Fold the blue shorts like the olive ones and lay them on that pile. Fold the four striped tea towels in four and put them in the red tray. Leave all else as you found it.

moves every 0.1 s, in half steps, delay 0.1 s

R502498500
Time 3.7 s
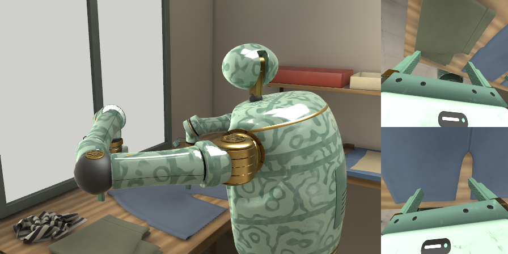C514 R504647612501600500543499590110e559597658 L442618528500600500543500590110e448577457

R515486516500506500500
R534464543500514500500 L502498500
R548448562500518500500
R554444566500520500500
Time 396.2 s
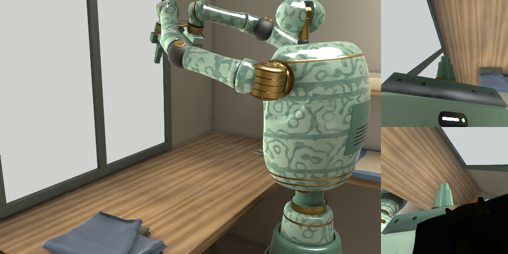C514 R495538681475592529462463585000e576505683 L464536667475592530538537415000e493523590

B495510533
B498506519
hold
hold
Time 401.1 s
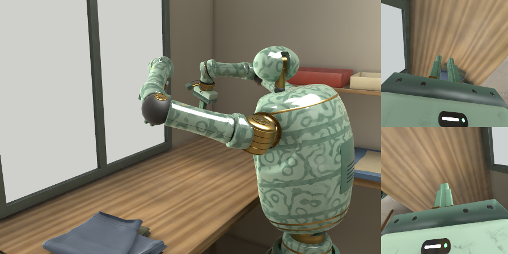C514 R515601696486597522440474576000e584555717 L462590619477597513583526451021e475560545

R562546566500496488500 L514526443498472490503
R560546566500494490500 L514526443498472490500
R562546566498494490500 L514528443498472490503
R562546566498494490500 L516528443498472490500
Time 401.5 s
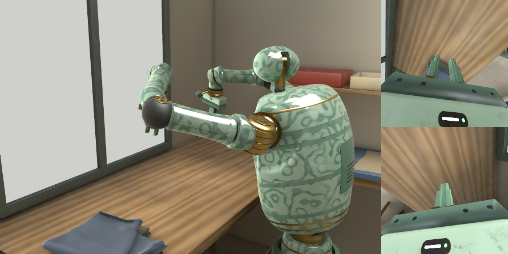C514 R528611710492598520435480574000e597563725 L465596608482598508593519469027e476561534

R562546566500494488500 L514528443498470490504
R560544566500496488500 L514526443500470490500
R560546566500496490500 L514526443500472488503
R560546566500494490500 L514528443498472488500
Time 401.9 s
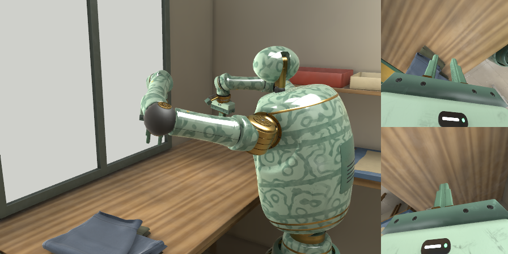C514 R541621724499598518431486571000e610571728 L467602596488599504599512490034e479563524

R562544566500494490500 L514528445498472490503
R562544566500494490500 L516528443498472490500
R560544566500494490500 L516526443498472490504
R560544566498496490500 L514526445498472490500
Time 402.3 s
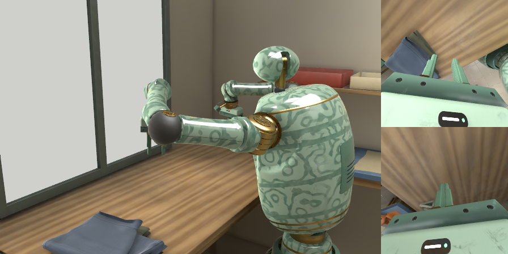C514 R554630738505598518427492568000e622578729 L470609584495600501599504511041e482566514

R556542562498496490500 L512524450498472492500
R537526539 L509516468498482494500
R514508514502498498500
hold
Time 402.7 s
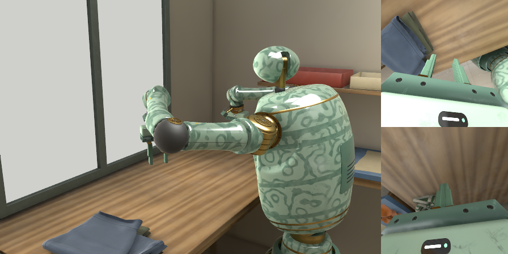C514 R564638748510598516425497566000e629581728 L472613576500600500596500526041e486570505

hold
hold
hold
R498500498
hold
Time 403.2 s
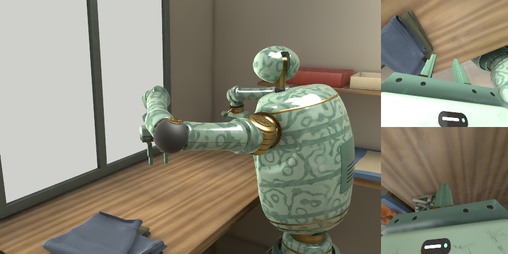C514 R564638748511598517425497566000e629582728 L472613576500600500597500526041e486570506

hold
hold
R517512521
R536526543498500500500
R544534554496500502500
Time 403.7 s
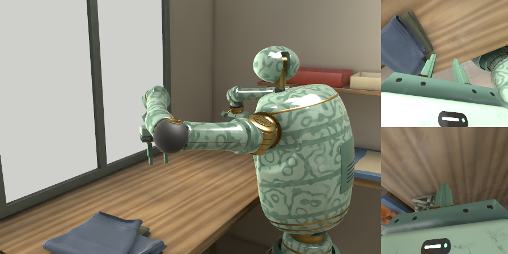C514 R564639750511598517425497566000e630582728 L472613576500600500597500526041e486570506

R544532554
R544532553498500502500
R542532553498500502500
R542534555498502502500
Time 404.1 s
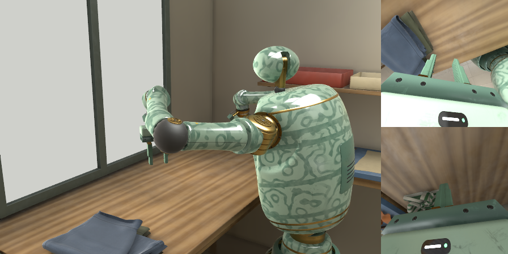C514 R573646761510598514425498566000e635584727 L472613576500600500597500526041e486570506

R542532553498500502500
R544532553498500502500
R540530549498500502500
R525518531
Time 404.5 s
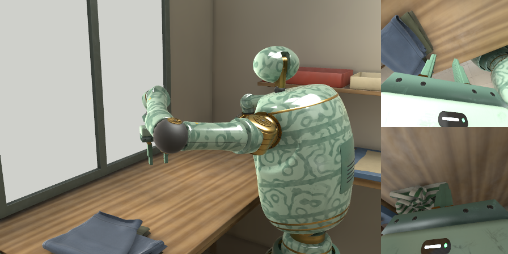C514 R583653772508599512425498566000e637586726 L472613576500600500597500526041e486570506

hold
R502498500
hold
hold
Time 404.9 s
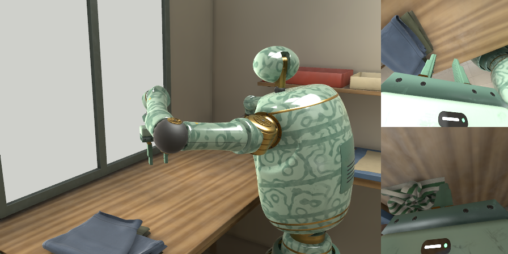C514 R586655776508599512425498566000e637587726 L472613576500600500597500526041e486570506

hold
R510516502496502504500
R522534505492506506500
R528542509490508506500
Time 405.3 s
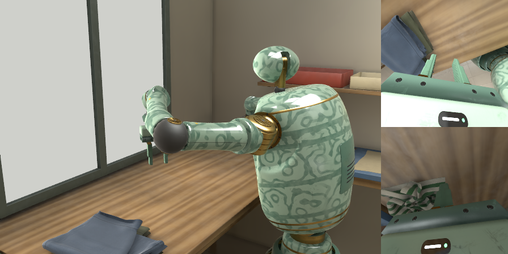C514 R587658777506599510426498567000e638587726 L472613576500600500597500526041e486570506

R526540507490506506500
R516532503
R506522500498502502500
R500518500498500502500
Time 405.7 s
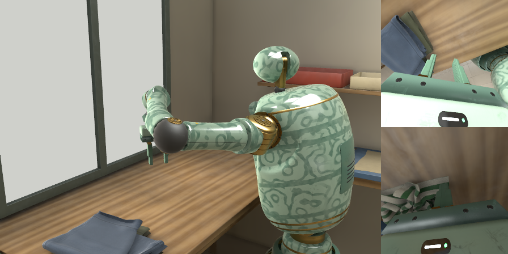C514 R591666778503600504428499570000e638589726 L472613576500600500597500526041e486570506

R500518500
R500518500
R500516498498500500500
R500510500
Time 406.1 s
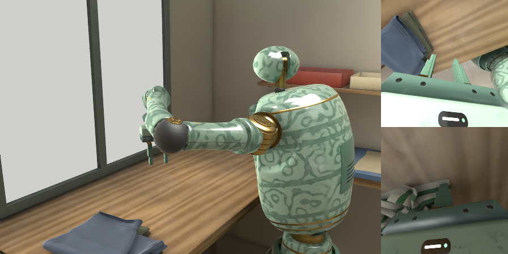C514 R591670778502600503429499570000e636590726 L472613576500600500597500526041e486570506

hold
hold
R476506495500498500500
R452506492500494502500e470502507
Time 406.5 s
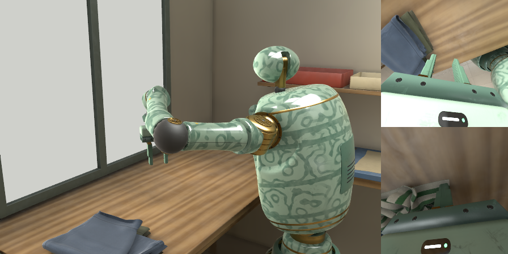C514 R591670778502600502429500570000e636591726 L472613575500600500597500526041e486570506

R438506490498492502500e456502510
R438506492498492500500
R438506490498490500500
R438506490500490502500
